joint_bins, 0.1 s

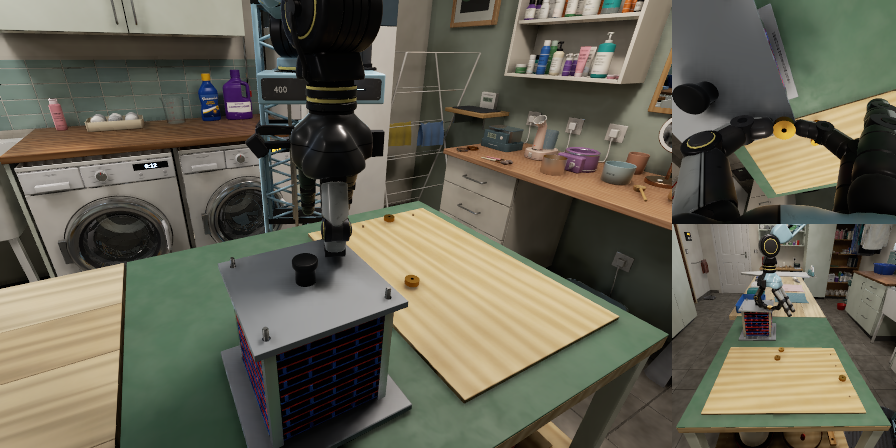R joints 24 55 42 94 -45 50 -145, 777 45 174, 0 0 -100, -100 -2 0, 23, tips 0 -24 157, 30 112 168, 0 22 160, -30 113 167. Torso joints 702. Base. Camera 1213 17 413, -89 7 -44, 7 100 1

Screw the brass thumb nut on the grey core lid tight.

123 126 121 127 137 127 160 12 128 128 128 128 130 127 128 128 128 128 126 130 128 128 128 128
